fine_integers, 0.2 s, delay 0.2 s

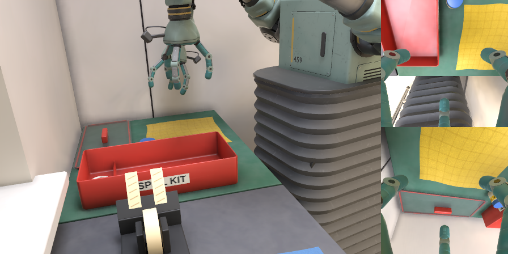R 398 -366 152, 33 6 -94, 43 88 21, 112, tips 0 -66 147, 55 32 147, -55 32 147. L 436 -99 240, -2 -2 -100, 34 -94 1, 111, tips 0 66 147, 54 -32 147, -54 -31 147. Base. Camera 754 715 435, -34 -87 -36, -92 39 -7
39789,-36608,15160,6741,27430,2031,11183,0,-6555,14667,5459,3168,14674,-5457,3166,14675,43644,-9866,24035,30773,5381,-396,11147,0,6560,14698,5433,-3160,14692,-5430,-3147,14692,0,0,0

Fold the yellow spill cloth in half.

38873,-36579,14610,9358,27467,2009,9274,0,-5416,14671,4562,2619,14676,-4559,2616,14677,42596,-12388,21687,29343,10196,-800,9245,0,5455,14698,4542,-2647,14687,-4559,-2682,14687,-2,3,2
